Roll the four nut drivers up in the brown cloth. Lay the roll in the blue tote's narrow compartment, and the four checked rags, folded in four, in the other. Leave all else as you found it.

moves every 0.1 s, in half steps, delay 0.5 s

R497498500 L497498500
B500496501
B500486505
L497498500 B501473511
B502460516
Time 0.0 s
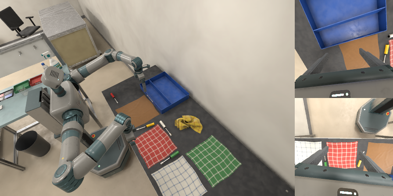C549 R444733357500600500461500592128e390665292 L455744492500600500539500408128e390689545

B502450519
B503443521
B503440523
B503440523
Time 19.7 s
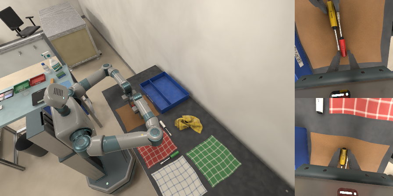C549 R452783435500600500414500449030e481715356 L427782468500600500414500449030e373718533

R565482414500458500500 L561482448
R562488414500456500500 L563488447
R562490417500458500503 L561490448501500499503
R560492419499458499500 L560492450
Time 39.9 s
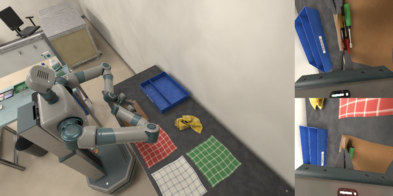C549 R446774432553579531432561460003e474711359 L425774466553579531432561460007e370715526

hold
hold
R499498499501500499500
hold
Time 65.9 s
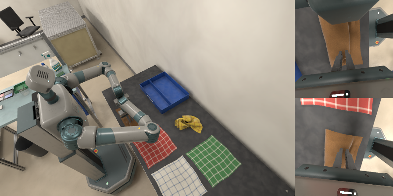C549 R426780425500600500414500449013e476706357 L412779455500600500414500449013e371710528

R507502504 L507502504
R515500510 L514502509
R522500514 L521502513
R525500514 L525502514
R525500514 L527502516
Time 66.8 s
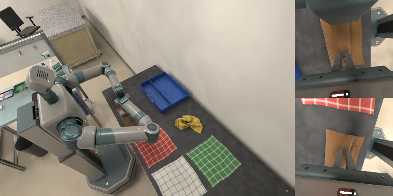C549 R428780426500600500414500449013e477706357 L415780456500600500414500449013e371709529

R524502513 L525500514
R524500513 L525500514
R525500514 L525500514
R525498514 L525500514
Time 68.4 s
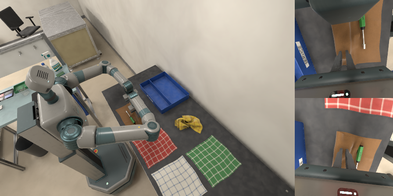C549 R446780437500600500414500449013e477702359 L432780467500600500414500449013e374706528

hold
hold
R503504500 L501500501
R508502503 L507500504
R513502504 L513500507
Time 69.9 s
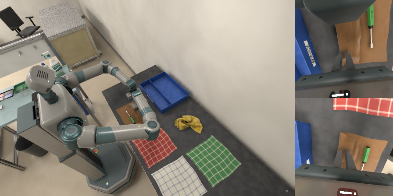C549 R452780440500600500414500449013e477702360 L438780470500600500414500449014e375705527

hold
L497500497500500500500
hold
hold
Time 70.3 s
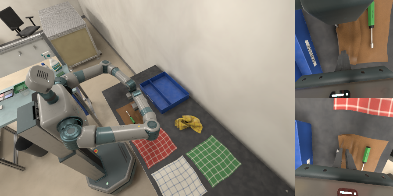C549 R452780440500600500414500449013e477702360 L438780470501600500414501449000e375705527

hold
R500496497 L497496500
R500490494500500500506 L496490501500500500505
R500482489 L490482504
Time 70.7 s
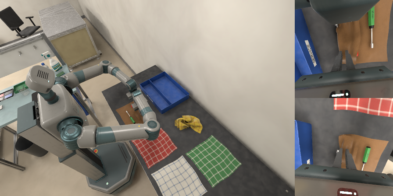C549 R452780440500600500414500449013e477702360 L438780470500600500414500449013e375705527

R497478480500500500506 L483476508500500500508
R493482462 L469482517
R489492446500500500508 L456490524500500500507
R487500435 L447500529
R487504435 L447504529500500500503
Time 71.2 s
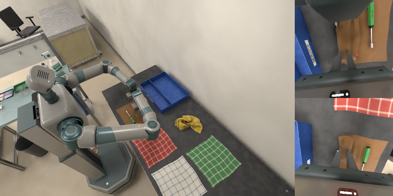C549 R452779439500600500414500449019e478701359 L438779471500600500414500449018e375704528

R492510449 L460512525
R496518467 L474518517
R499524484 L489524508
R500526494497500500503 L496526504
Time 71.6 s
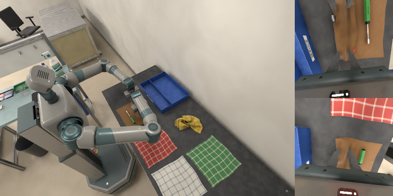C549 R451777432500600501414500449034e479700352 L431777474500600500414500449033e369703532

R500522497 L499522501
R499516499 L499516499
R499508499
hold
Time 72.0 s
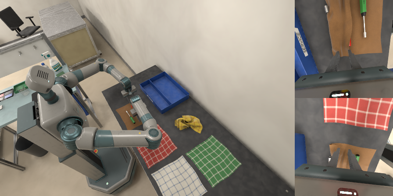C549 R450780425500600500414500449034e479702345 L426779478500600500414500449036e363705535

hold
hold
hold
hold
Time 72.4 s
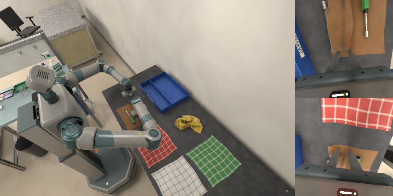C549 R450783425500600499414500449037e478704346 L426783478500600500414500449036e363706534

R499500499
R499502499 L497500500
L497502500
R499504499 L497504500
L499504499
R497504500 L499504499
R497504500 L499504499
L499504499
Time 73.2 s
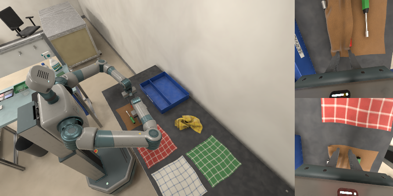C549 R450783425500600499414500449037e478704346 L426783478500600500414500449036e363707534

R499504499 L499504499
L499504499
hold
hold
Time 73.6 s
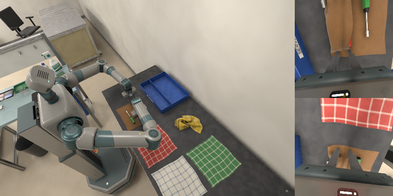C549 R450784425500600499414500449037e478704346 L426784478500600500414500449036e363707534

R500502500500500500495 L499504499499500501495
L500502500
R503502500500500500495 L501502501500500500495
R504502501 L503504503
R506502503500500500495 L503502503500500500496
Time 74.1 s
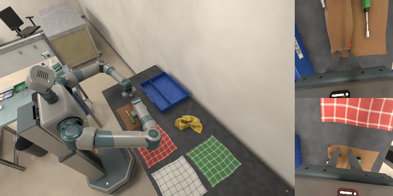C549 R450784425500600500414500449037e478704346 L426784478500600500414501449036e363707534

R506502503 L503502503
R506502503501502499496 L503502503500500500495
R506502503 L504502504
R504502501500500500495 L504502504500500500496
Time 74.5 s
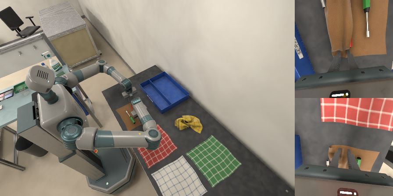C549 R450784425500600500414500449027e478704346 L426784478500600500414500449026e363707534

R506502503500500500500 L506502503
R506502503500500500497 L506502503500500500496
R506502503
R504502501500500500497 L503502503500500500497
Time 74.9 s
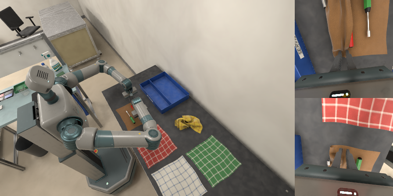C549 R451784426500600500414500449018e478704346 L427784478500600500414500449018e363707534

R504502501 L503502503
R504502501501500499495 L506502503
R506502503 L506502503
hold
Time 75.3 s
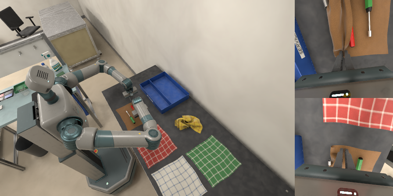C549 R452784426500600500414500449010e478704347 L428784479500600500414500449009e364707534

R503502500500500500500 L501502501
hold
hold
hold
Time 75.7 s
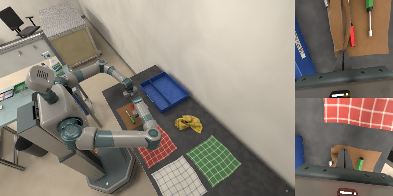C549 R453784426500600500414500449002e478704347 L428784479500600500414500449003e364707534

hold
R501500501 L501498501
R503494500 L501494501
R504486501 L503486503
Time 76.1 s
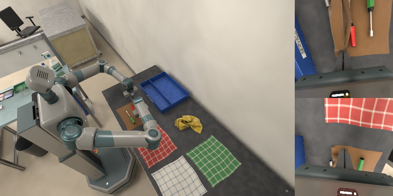C549 R453784427500600500414500449002e478704347 L429784480500600499414500449003e364707534

R504478501 L504478501501500499495
R501474501 L503472500
R501474501 L503472500
R501474501 L503472500
R504474501 L503474503
R504478501 L503478503
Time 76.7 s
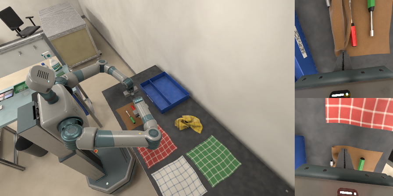C549 R454783427500600500414500449002e478703347 L429784480500600499414500449003e364706534

R501482501 L501484501
L500490500
hold
R499498499
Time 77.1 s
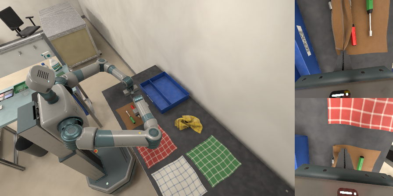C549 R455779427500600500414500449002e479701347 L430779480500600500414500449002e365704534

hold
hold
R504494501 L501496501
R508490503 L506492503
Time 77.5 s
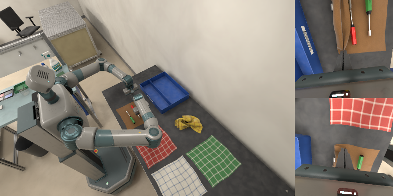C549 R455776428500600500414500449002e479700347 L431776481500600500414500449002e365703534

R515486507 L510488507
R521484510 L515488510
R527484513 L518488513
R530486516 L521490513
R530490516 L521492513
R530494516 L521496513
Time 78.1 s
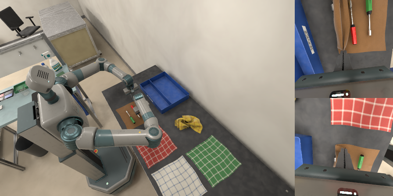C549 R457775428500600500414500449002e480699347 L432776481500600500414500449002e365702534

R531500515 L521500513
R531504515 L521502513
R531508515 L521506513
R528510514 L520508514
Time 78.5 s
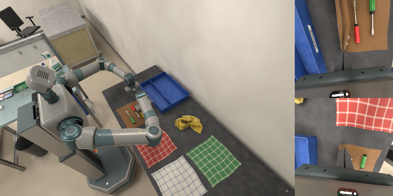C549 R462773431500600500414500449002e480697349 L435774484500600500414500449002e367701534

R527514516 L520510514
R525516514 L521512513
R524520513 L520516512
R522522512 L518520510
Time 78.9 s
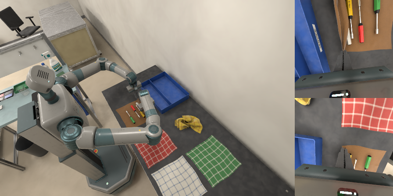C549 R467774434500600500414500449002e480697350 L439775486500600500414500449002e368701533

R521526510 L517524509
R517526509 L514524509
R513522507 L510522507
R508518506 L507516504
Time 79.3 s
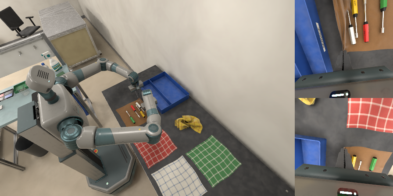C549 R472777437500600500414500449002e479698353 L443777489500600500414500449002e370702532

L504508501
hold
hold
hold
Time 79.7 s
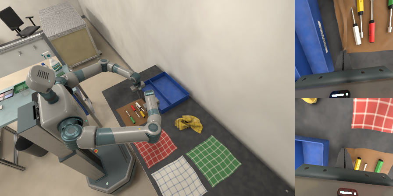C549 R475781438500600500414500449002e478701355 L446781491500600500414500449002e371704530

hold
hold
hold
L499502499
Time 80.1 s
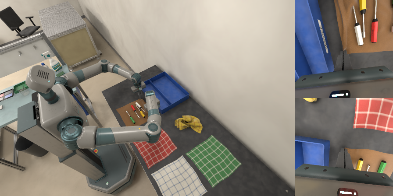C549 R476783439500600500414500449002e478701355 L446783491500600500414500449002e371704530

L499506499
L497510500
L497510500500500500510
L494508497
L492504494500500500507
L489500491
L486500491500500500509
L486500491
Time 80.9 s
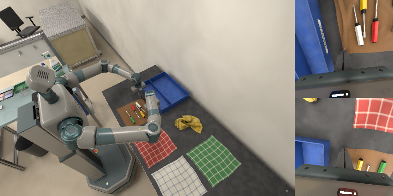C549 R476783439500600500414500449002e478701355 L446784491500600500414500449002e371705530

L486500491500500500509
L487500493
L487500493
hold
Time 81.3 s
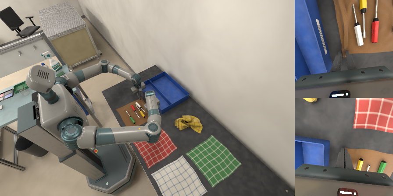C549 R476783439500600500414500449002e478701355 L445784490500600500414500449027e371706530

L494498497
L496490499e504490501
Re500496506 L496480499
L496466499
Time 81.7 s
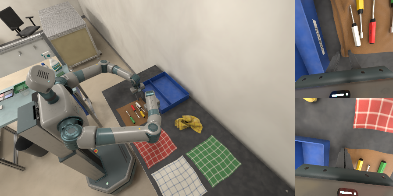C549 R476783439500600500414500449002e478701355 L443784489500600500414500449035e370706531

L492458491500500500497
L482462470500494500500
L471472445500486500500
L464486429499482501500
